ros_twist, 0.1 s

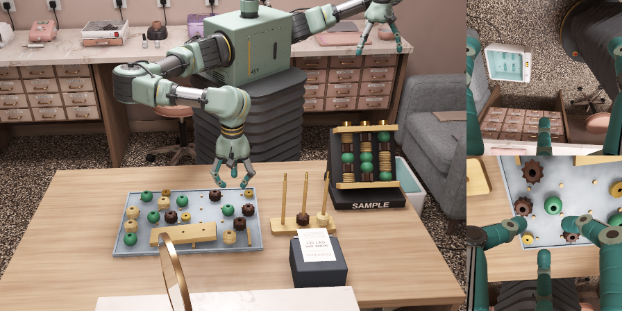R 424 -399 134, 0 0 -100, -95 -31 0, 46, tips 0 -31 146, 27 15 146, -27 15 146. L 351 285 340, 0 0 -100, 0 -100 0, 142, tips 0 82 147, 71 -41 147, -71 -41 147. Base. Camera 1208 -1007 859, -66 52 -54, 62 78 -2

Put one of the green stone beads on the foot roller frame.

right_twist: {linear: {x: -0.034, y: -0.026, z: -0.143}, angular: {x: 0.00, y: 0.00, z: 0.00}}
right_gripper: {position: 0.046}
right_thumb: {thumb_x: 0.000, thumb_y: 0.000, thumb_z: 0.000}
right_index: {index_x: 0.000, index_y: 0.000, index_z: 0.000}
right_middle: {middle_x: 0.000, middle_y: 0.000, middle_z: 0.000}
left_twist: {linear: {x: 0.000, y: 0.000, z: 0.000}, angular: {x: 0.00, y: 0.00, z: 0.00}}
left_gripper: {position: 0.142}
left_thumb: {thumb_x: 0.000, thumb_y: 0.000, thumb_z: 0.000}
left_index: {index_x: 0.000, index_y: 0.000, index_z: 0.000}
left_middle: {middle_x: 0.000, middle_y: 0.000, middle_z: 0.000}
cmd_vel: {linear: {x: 0.000, y: 0.000}, angular: {z: 0.00}}
